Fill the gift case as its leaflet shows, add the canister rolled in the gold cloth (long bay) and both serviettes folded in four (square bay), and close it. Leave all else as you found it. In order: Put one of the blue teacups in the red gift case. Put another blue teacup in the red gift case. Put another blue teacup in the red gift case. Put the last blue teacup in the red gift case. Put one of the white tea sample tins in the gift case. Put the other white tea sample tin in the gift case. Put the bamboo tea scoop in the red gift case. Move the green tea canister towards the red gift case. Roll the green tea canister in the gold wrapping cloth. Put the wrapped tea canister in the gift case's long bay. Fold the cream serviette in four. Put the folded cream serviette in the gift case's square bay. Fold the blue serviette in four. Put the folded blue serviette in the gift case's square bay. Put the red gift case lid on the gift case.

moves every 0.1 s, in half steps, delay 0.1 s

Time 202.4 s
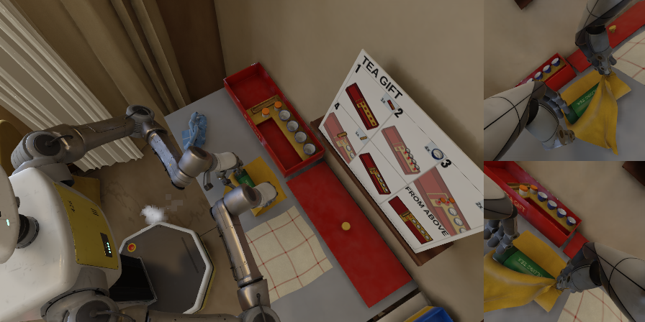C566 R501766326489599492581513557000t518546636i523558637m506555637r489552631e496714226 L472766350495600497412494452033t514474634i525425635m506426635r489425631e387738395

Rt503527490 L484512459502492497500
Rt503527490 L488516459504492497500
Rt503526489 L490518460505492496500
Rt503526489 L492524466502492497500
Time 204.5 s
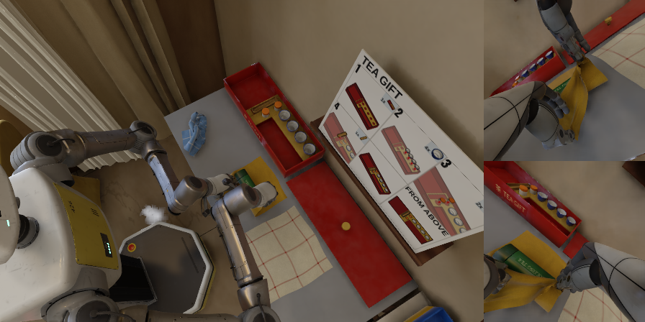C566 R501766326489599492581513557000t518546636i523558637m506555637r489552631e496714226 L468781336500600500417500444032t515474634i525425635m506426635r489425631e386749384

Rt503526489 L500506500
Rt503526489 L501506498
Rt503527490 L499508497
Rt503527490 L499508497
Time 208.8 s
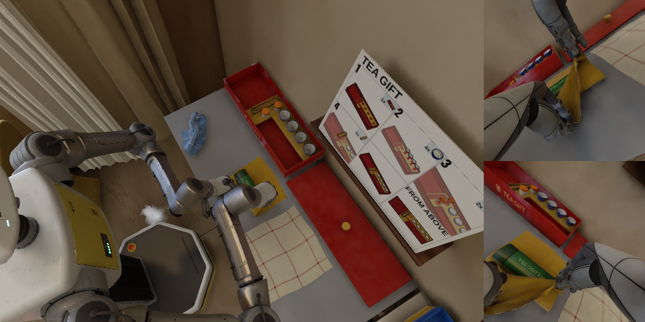C566 R501766326489599492581513557000t518547636i525555636m506555637r489552631e496714226 L469784336500600500417500444000t517460634i525447635m506444636r489441631e385750383

Rt503526490 L497504501t501494500r500504500
Rt503526490 Lt501493499r500504500
Rt503526490 L497504501t501492499r500504500
Rt503526490 L498502499t501491497i499503499m500504498
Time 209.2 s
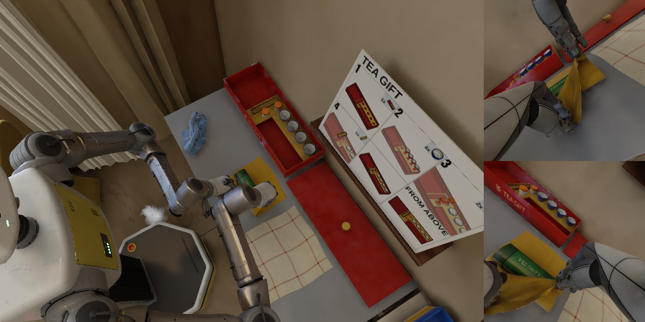C566 R501766326489599492581513557000t518547636i525555636m506555637r489552631e496714226 L469784336500600500417500444000t517458636i526447635m507447636r489446631e385750383

Rt503526490 Lt502483494i497507497m500506497
Rt503526490 Lt503476490i496512495m499509496
Rt503526490 L497502501t502478490
Rt503526490 Lt502478491i497513495
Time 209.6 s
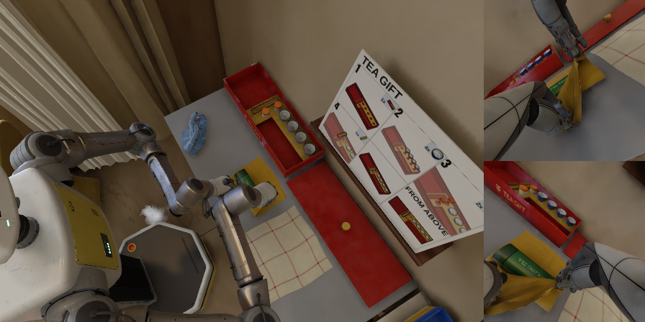C566 R501766326489599492581513557000t518547636i525555636m506555637r489552631e496714226 L469784336500600500417500444000t518453634i525446636m507449635r489448631e385750383

Rt503526490 Lt502480491
Rt503526490 Lt502480492i496515494
Rt503526490 L498504499t502480491
Rt503526490 Lt502480491
Rt503526490 Lt502480491
Rt503526490 L498502499t502480491
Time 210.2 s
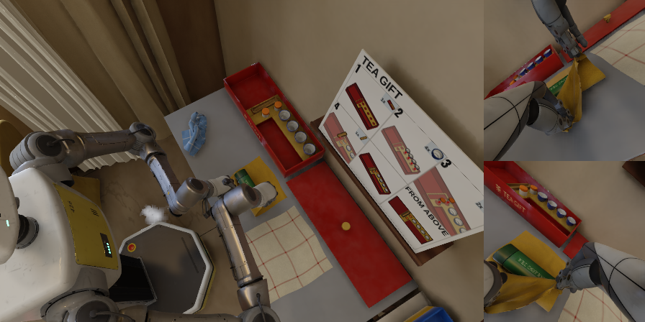C566 R501766326489599492581513557000t518547636i525555636m506555637r489552631e496714226 L469784336500600500417500444000t518452634i526445636m506452634r489448631e385750383

Rt503526490 Lt502480491
Rt503526490 Lt502480491
Rt503526490 Lt502480491
Rt503526490 Lt502480491
Rt503526490 L497504501t502480491
Rt503526490 Lt502480491
Rt503526490 Lt502480491
Rt503526490 Lt502480491
Rt503526490 Lt502480491
Rt503526490 Lt502480491
Rt503526490 Lt502480491
Rt503526490 Lt502480491
Rt503526490 Lt502480491
Rt503526490 L497498501t502480491
Rt503526490 L499494502t502480491
Rt503526490 L501490503500502500500t502480491
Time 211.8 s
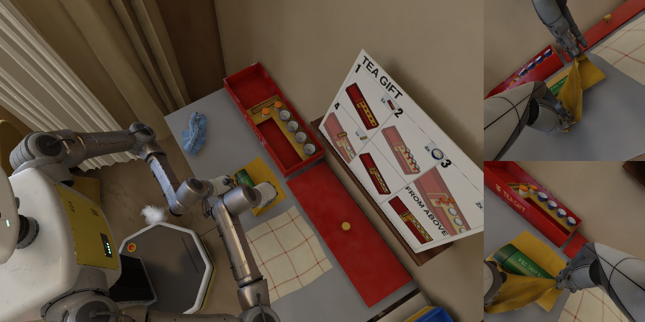C566 R501766326489599492581513557000t518547636i525555636m506555637r489552631e496714226 L469784336500600500417500444000t518452634i526445636m506453634r489448631e385750383

Rt503526490 L500482504500506500500t502480491
Rt503526490 L498476508501506498500t502480491
Rt503526490 L500474509501506498500t502480491
Rt503526490 L501476507500506500500t502480491
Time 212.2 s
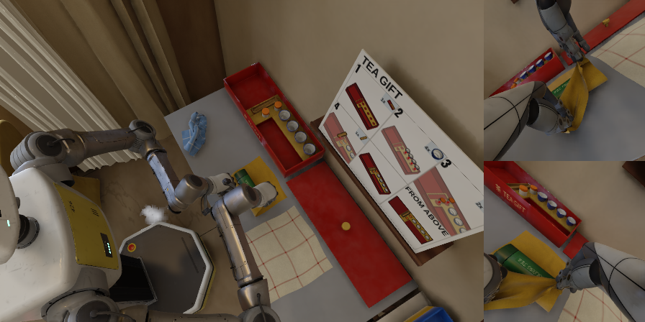C566 R501766326489599492581513557000t518547636i525555636m506555637r489552631e496714226 L469780338501600500415501447000t518452634i526445636m506454633r489448631e385748385

Rt503526490 L500480504t502480491
Rt503526490 L500486504500502500500t502480491
Rt503526490 L499494502500502500500t502480491
Rt503526490 Lt502480491
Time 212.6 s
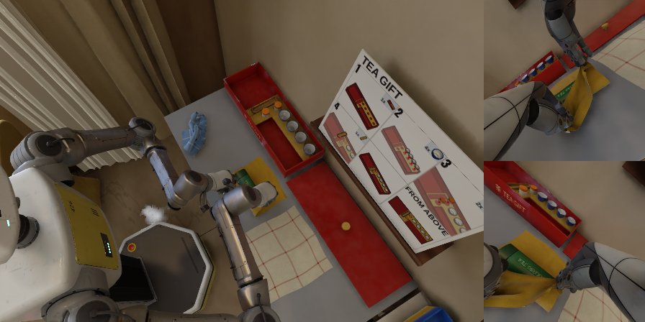C566 R501766326489599492581513557000t518547636i525555636m506555637r489552631e496714226 L469777339500600500414500449000t518452634i526445636m506454633r489448631e386747387

Rt503526490 Lt502480491
Rt503526490 Lt502480491
Rt503526490 Lt502480491
Rt503526490 Lt502480491
Rt503526490 Lt502480491
Rt503526490 Lt502480491
Rt503526490 Lt502480491
Rt503526490 Lt502480491
Rt503526490 Lt502480491
Rt503526490 Lt502480491
Rt503526490 Lt502480491
Rt503526490 Lt502480491
Rt503526490 Lt502480491
Rt503526490 Lt502480491
Rt503526490 Lt502480491
Rt503526490 Lt502480491
Rt503526490 Lt502480491
Rt503526490 Lt502480491
Rt503526490 Lt502480491
Rt503526490 Lt502480491
Rt503526490 Lt502480491
Rt503526490 Lt502480491
Rt503526490 Lt502480491
Rt503526490 Lt502480491
Rt503526490 Lt502480491
Rt503526490 Lt502480491
Rt503526490 Lt502480491
Rt503526490 Lt502480491
Rt503526490 Lt502480491
Rt503526490 Lt502480491
Rt503526490 Lt502480491
Rt503526490 Lt502480491
Rt503526490 Lt502480491
Rt503526490 Lt502480491
Rt503526490 Lt502480491
Rt503526490 Lt502480491
Rt503526490 Lt502480491
Rt503526490 Lt502480491
Rt503526490 Lt502480491
Rt503526490 Lt502480491
Rt503526490 Lt502480491
Rt503526490 Lt502480491
Rt503526490 Lt502480491
Rt503526490 Lt502480491
Rt503526490 Lt502480491
Rt503526490 Lt502480491
Rt503526490 Lt502480491
Rt503526490 Lt502480491
Rt503526490 Lt502480491
Rt503526490 Lt502480491
Rt503526490 Lt502480491
Rt503526490 Lt502480491
Rt503526490 Lt502480491
Rt503526490 Lt502480491
Rt503526490 Lt502480491
Rt503526490 Lt502480491
Rt503526490 Lt502480491
Rt503526490 Lt502480491
Rt503526490 Lt502480491
Rt503526490 Lt502480491
Rt503526490 Lt502480491
Rt503526490 Lt502480491
Rt503526490 Lt502480491
Rt503526490 Lt502480491
Rt503526490 Lt502480491
Rt503526490 Lt502480491
Rt503526490 Lt502480491
Rt503526490 Lt502480491
Rt503526490 Lt502480491
Rt503526490 Lt502480491
Rt503526490 Lt502480491
Rt503526490 Lt502480491
Rt503526490 Lt502480491
Rt503526490 Lt502480491
Rt503526490 Lt502480491
Rt503526490 Lt502480491
Rt503526490 Lt502480491
Rt503526490 Lt502480491
Rt503526490 Lt502480491
Rt503526490 Lt502480491
Rt503526490 Lt502480491
Rt503526490 Lt502480491
Rt503526490 Lt502480491
Rt503526490 Lt502480491
Rt503526490 Lt502480491
Rt503526490 Lt502480491
Rt503526490 Lt502480491
Rt503526490 Lt502480491
Rt503526490 Lt502480491
Rt503526490 Lt502480491
Rt503526490 Lt502480491
Rt503526490 Lt502480491
Rt503526490 Lt502480491
Rt503526490 L500494504t502480491
Rt503526490 L500488512499502502500t502480491
Rt503526490 L501482519498504503500t502480491
